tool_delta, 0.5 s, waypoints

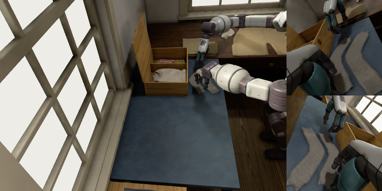R 344 1074 1522, -1 100 -4, -57 -4 -82, 50, tips 21 23 153, 30 93 155, 6 93 155. L 291 1079 1249, -1 100 4, 29 4 -95, 50, tips 21 -23 153, 30 -93 155, 6 -94 154. Base. Camera 1156, -8 67 74, 99 11 0

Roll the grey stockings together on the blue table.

R500512564498500505501t500500500i500500500m500500500 L500489554502500500501t500500500i500500500m500500500 B500500500
